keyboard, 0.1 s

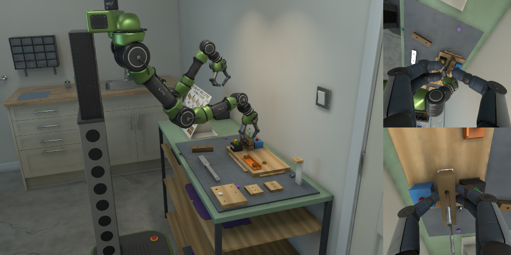R 292 678 1692, -3 100 -1, -96 -3 -27, 24, tips 0 -20 145, 12 21 147, -12 21 146. L 153 420 1859, 6 99 -10, 86 0 51, 15, tips 0 16 130, 12 -15 131, -12 -16 130. Base. Camera 778, -1 34 94, 100 3 0

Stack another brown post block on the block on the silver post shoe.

R> x15
